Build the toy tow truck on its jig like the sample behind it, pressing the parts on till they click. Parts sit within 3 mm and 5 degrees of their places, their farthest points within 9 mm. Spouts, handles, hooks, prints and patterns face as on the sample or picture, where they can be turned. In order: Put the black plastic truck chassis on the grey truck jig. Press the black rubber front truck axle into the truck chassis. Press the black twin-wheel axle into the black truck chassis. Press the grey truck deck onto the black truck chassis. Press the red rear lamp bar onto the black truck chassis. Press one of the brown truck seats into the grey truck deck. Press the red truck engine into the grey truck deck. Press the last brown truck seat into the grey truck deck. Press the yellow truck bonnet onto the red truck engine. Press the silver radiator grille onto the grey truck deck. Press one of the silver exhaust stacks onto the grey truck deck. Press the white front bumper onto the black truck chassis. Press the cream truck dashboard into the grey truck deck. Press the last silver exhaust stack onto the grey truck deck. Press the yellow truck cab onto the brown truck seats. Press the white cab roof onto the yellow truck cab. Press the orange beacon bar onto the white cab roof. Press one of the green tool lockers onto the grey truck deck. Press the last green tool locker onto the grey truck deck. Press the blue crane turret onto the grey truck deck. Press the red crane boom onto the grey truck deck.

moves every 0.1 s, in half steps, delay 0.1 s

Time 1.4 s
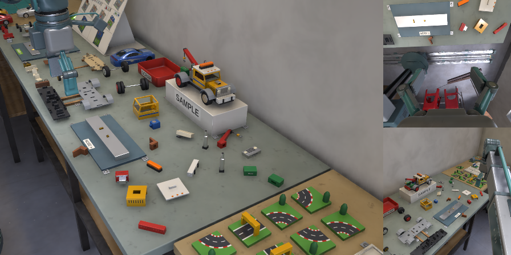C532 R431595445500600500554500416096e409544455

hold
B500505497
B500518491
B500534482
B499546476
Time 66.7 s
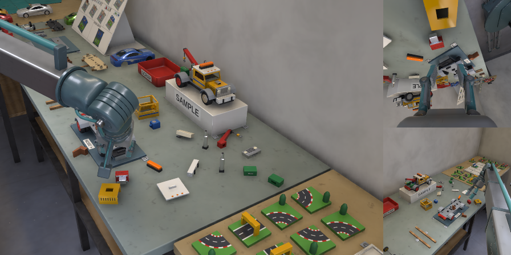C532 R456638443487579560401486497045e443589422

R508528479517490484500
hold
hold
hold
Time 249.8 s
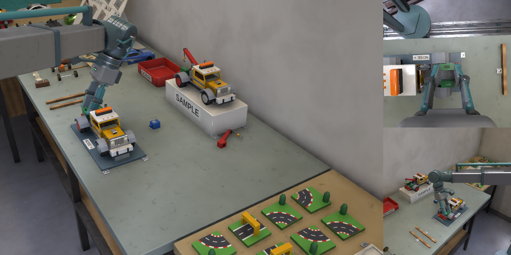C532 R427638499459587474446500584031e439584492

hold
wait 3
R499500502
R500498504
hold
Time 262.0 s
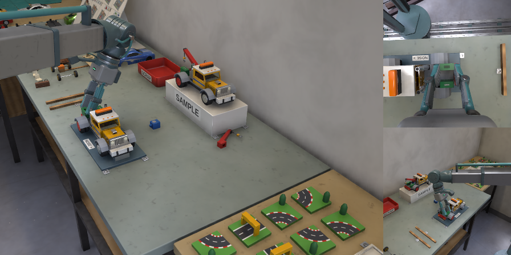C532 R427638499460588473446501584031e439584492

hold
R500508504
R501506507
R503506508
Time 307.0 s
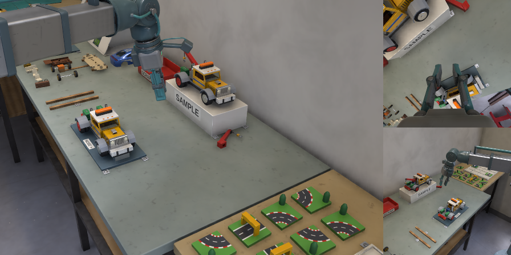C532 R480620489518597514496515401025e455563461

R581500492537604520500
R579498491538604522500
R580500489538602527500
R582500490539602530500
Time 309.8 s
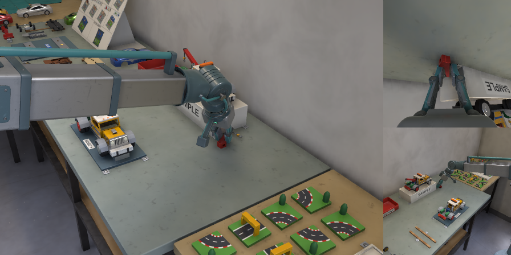C532 R522651484519588543409498542012e492595445

hold
hold
hold
R500490500
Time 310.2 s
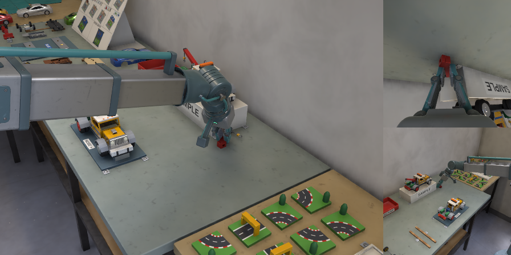C532 R522651484519588543409498542011e492595445

R500476500
R500448500
R500426500
R500410500
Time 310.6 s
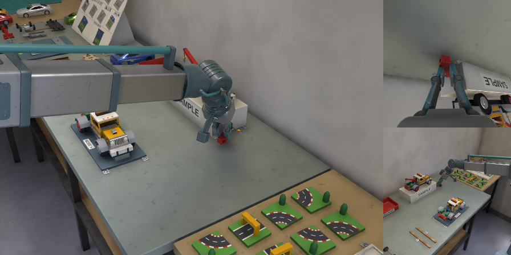C532 R522646484519588543409499542011e492592445

R499406502
R499422502
R498442499
R494468493500496500500
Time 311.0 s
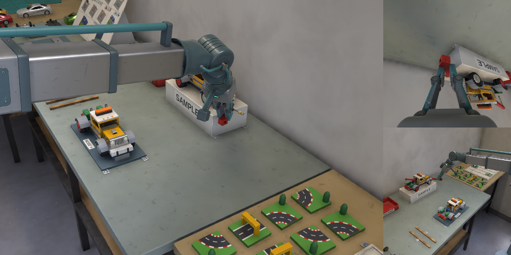C532 R522632484519588543409499542011e491579445

R485484480498490499500
R469496459498480499500
R452502438498470499500
R434516411497460501500
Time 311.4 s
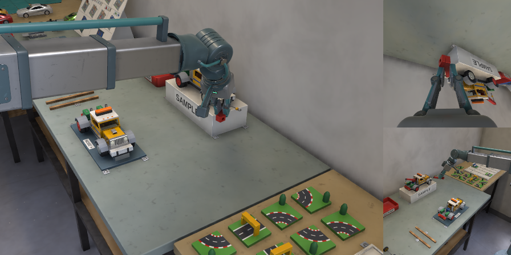C532 R518629480516588544407499536011e490575442

R420532394497450501500
R414558387499448502500
R417578390502448501500
R432588410502458501500
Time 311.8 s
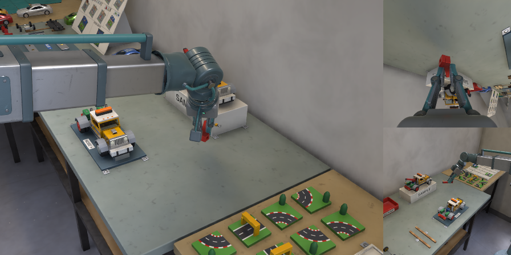C532 R506635463504589546400499510011e483579426

R447586433502468501500
R469568459500480500500
R483548479
R495530491
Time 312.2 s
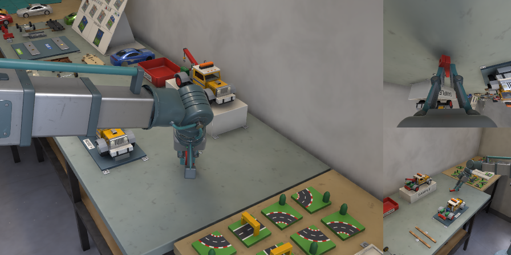C532 R497648452495588547400499492011e479591414

R499516497
R500510500500500500500
hold
R500504500
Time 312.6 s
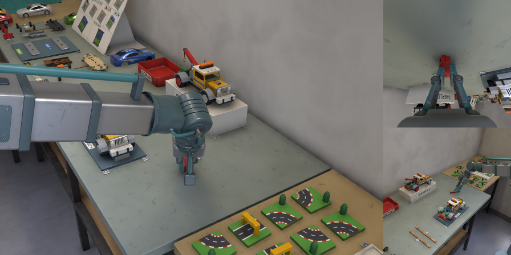C532 R497651451495588547400499491011e479594413

hold
hold
R500500500
hold
hold
hold
R500500500500500500510
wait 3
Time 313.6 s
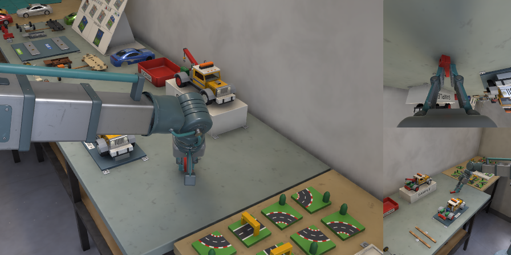C532 R497651451495588547400499491016e479594413

R500496500
R500488500
R499478502497500501500
R500472504489500499500
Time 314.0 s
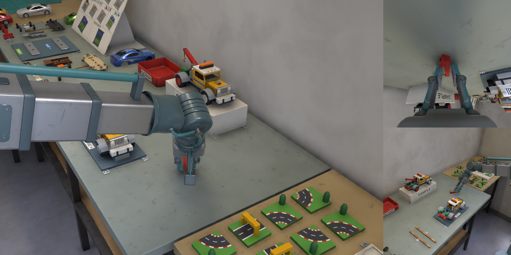C532 R497650451495588547400499491021e479593413

R500474509472500498505
R499482515452498495500
R499492522430498494500
R499496526411498491500
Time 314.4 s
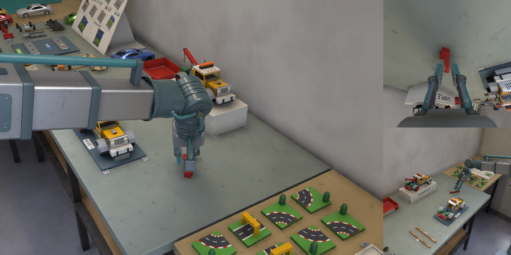C532 R497646452495594535400499490021e478587420

R500498529401500489500
R502498529404500488500
R501498527417500489500
R500500520439500493500
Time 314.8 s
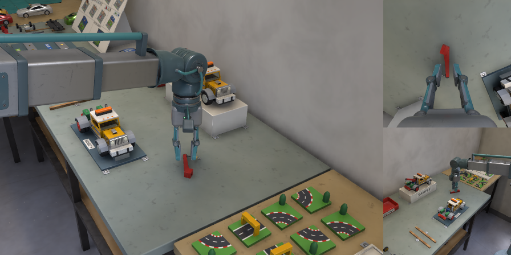C532 R496646457501599484400499490026e478585450

R499500513460500496500
R499500506478500499500
hold
hold
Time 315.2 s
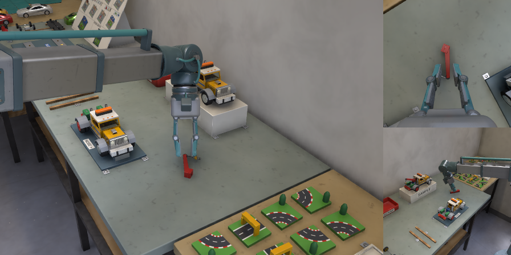C532 R496646460504589455400499490026e477590467

hold
R499510497
R497518496
R497526496
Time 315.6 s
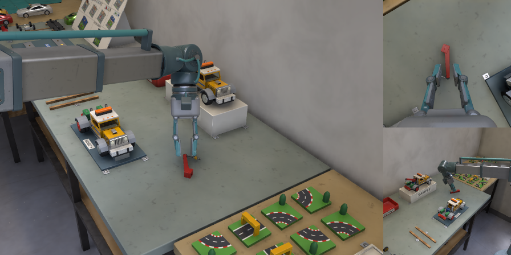C532 R496646460504589455400499490026e477590468

R498526499500498500474
R500522500
hold
R500506500
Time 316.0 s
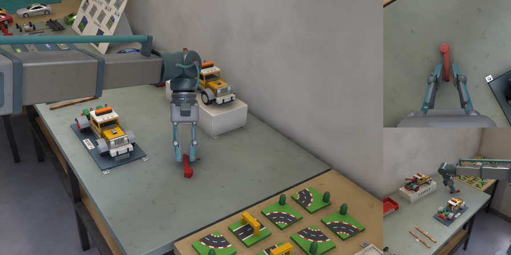C532 R496650459504589455401499490017e477594467

hold
hold
hold
hold
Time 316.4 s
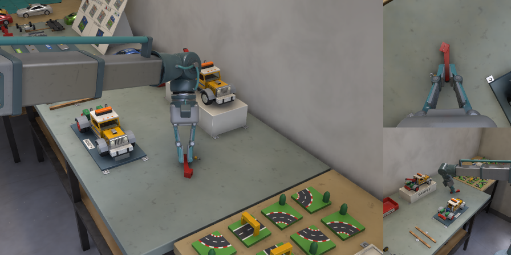C532 R496651459504589455401499489009e477594467

R500490500
R499476502501502503500
R499452506510504507500
R499434513520510514500
R497438521535516523500
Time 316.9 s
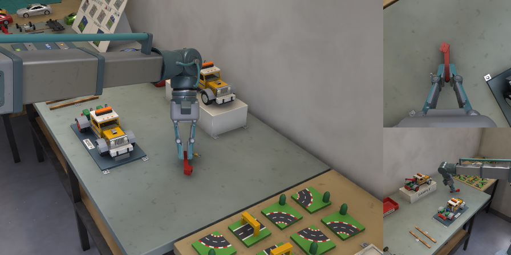C532 R496648460502590456400498490009e478591467

R494452531550524535500
R495474539562532547500
R494488546568536557500
R494496550569538564500
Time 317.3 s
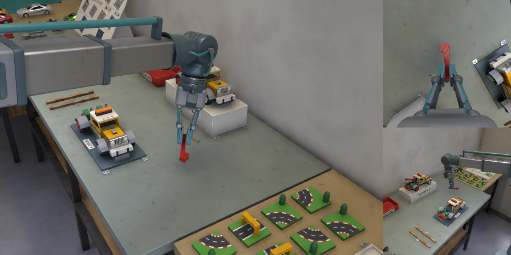C532 R495639464482596480402482500009e487580459

R493500552570538568500
R493504552567536574500
R493506552566534575500
R493508552562532575500
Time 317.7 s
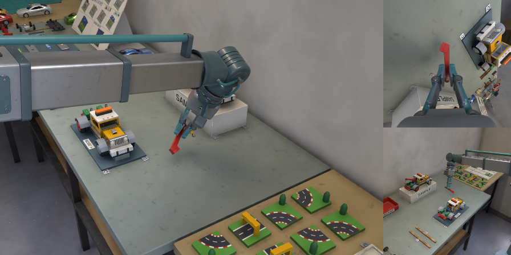C532 R494639472448582524416446505009e503587445

R493510548556528573500
R493522539545520563500
R495532529534514549500
R498536519521508530500
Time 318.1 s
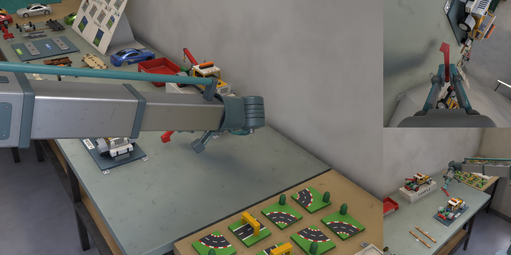C532 R492640481428542555446416494009e512609437

R498534510510504516500
R498526504
R499518502
R500510500
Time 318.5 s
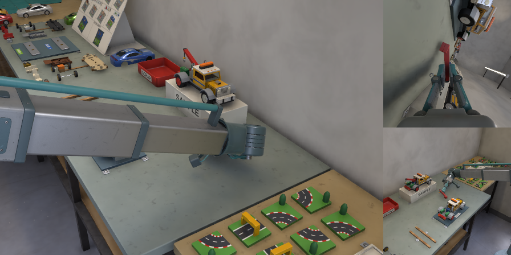C532 R492646483425527561457410487009e514622436

R500506500
R500504500
hold
hold
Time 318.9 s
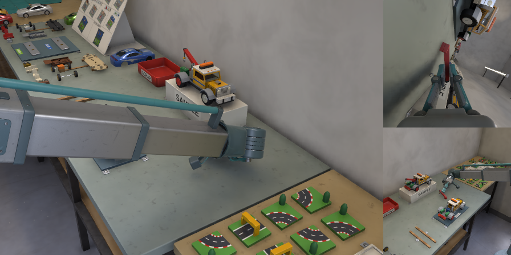C532 R492647483425526561458410487009e514623436

hold
R500504500501500498512
hold
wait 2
R500500500
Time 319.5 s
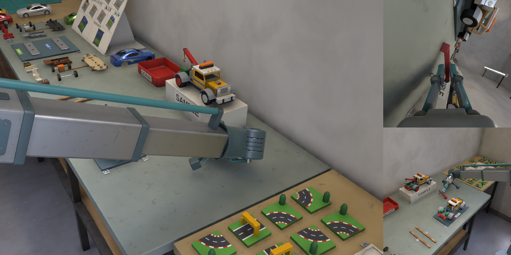C532 R492647483425526561458410487016e514623436

hold
R503500499
R506498496
R511496492
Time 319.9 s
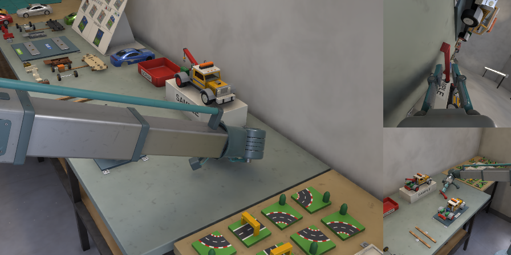C532 R492647483426526561457411487021e514623436

R515494487
R515492487
R511484490499498497500
R504472495501498494500
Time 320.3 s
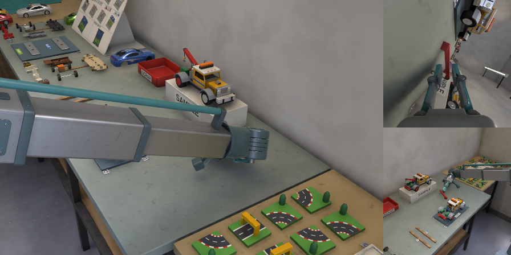C532 R494647481426527561457411487021e516623435

R499454497506494483500
R494442499513490468509
R489448499520482448500
R487464500527472429500
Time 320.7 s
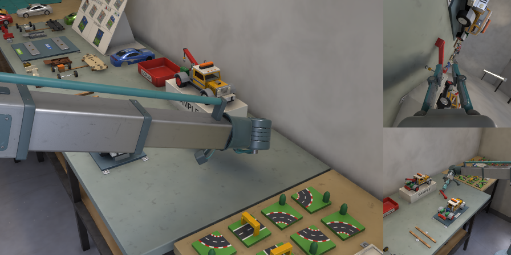C532 R494640481426531560450415483021e516615435

R482480500528462416500
R482488500529454410500
R480494500528446412500
R480496500526440413500
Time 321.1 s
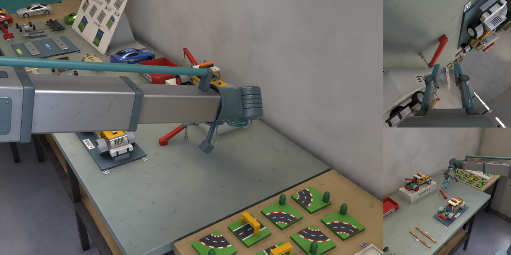C532 R492635481434554553425448460030e508599438

R480496500522434415500
R480496500517428417500
R480496500512424422500
R479496501509420425500
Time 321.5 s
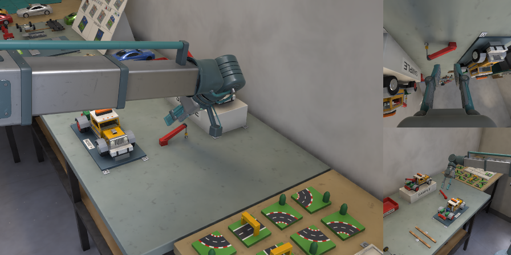C532 R489635481450577541431493428030e497587443

R481496502502416430500
R479496501498412433500
R479498501491408438500
R479500501487408443500
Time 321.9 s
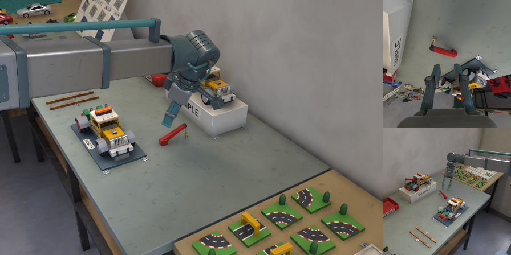C532 R485634481471593524475516405030e483578451

R481508502483414452500
R484518501481424460500
R488526501485442471500
R491528500489460481500
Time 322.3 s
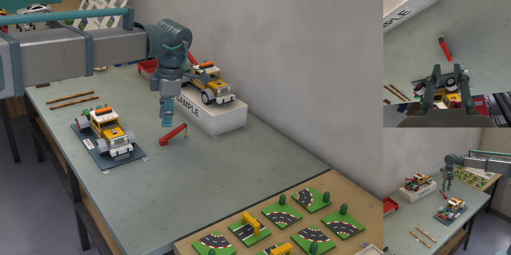C532 R482635481492600506528508404030e469575459

R496520500494478490500
R497510501
hold
hold
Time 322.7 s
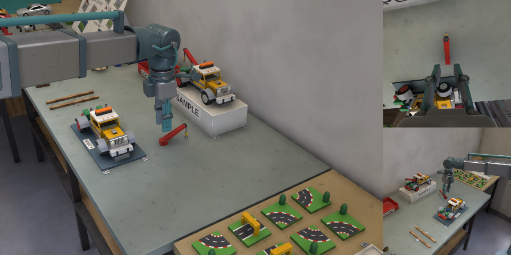C532 R481639481500600500546500411030e464578462

hold
R501506498500500500500
R501514498500498500500
R501530498
R501542498
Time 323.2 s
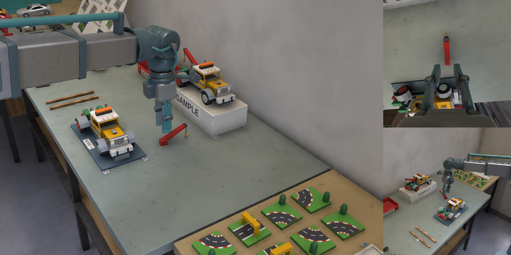C532 R481640481501600500546500411030e464579462

R501552498
R501552498
R500542500
R500530500500500500470
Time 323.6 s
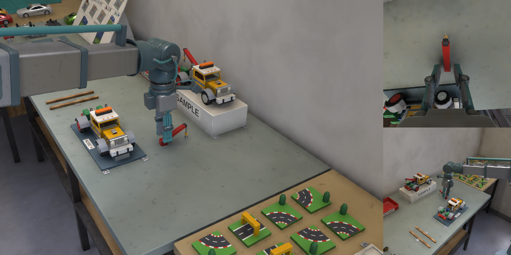C532 R481649481501600500546500411030e465586462

R500516500
R500510500
hold
hold
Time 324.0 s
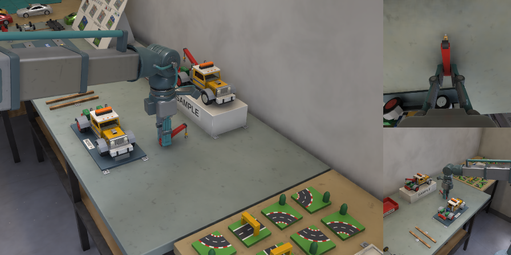C532 R481651481501600500547500411016e465589462

hold
hold
R500490500
R497476501500498500500
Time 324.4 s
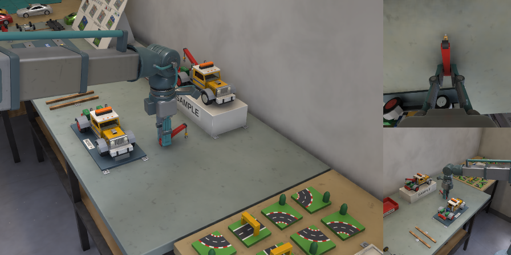C532 R481651481501600500547500411015e465589462

R488448503500488500500
R474422508500474500500
R452402513500454500500
R432396517500434500500
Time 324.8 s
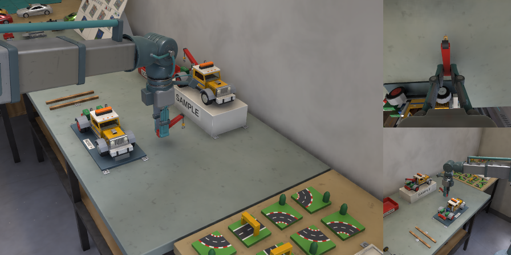C532 R479642481501600500554500416015e463583462

R412396523500414500500
R402404525500402500500
R396424528498396499500
R393450529497394501500
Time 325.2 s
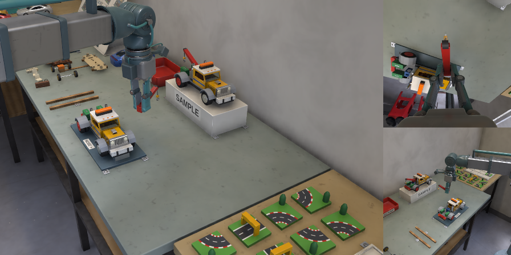C532 R464625485501600501587500451015e451568464

R393474529497392501500
R396490528499394502500
R401498526500398500500
R409502524500406500500
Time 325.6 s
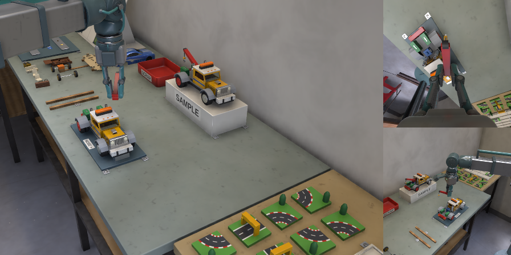C532 R447621490501600500599499511015e436563468

R426514521500424500500
R446528516499444502500
R469548510501466503500
R485562504
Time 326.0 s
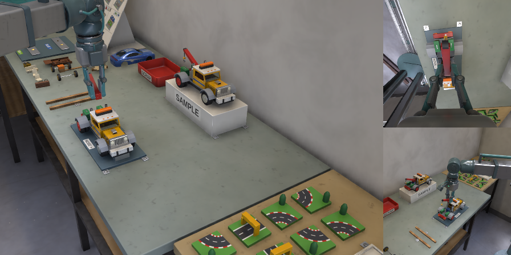C532 R435623493501600500586499551015e424564471

R496558500
R500544500
R500526500
hold
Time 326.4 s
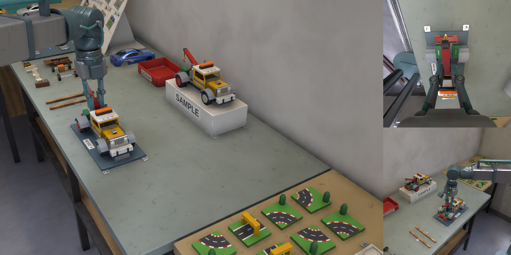C532 R434632494500600500584500555015e423572471

hold
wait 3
R499502502
R501504503
R501508503
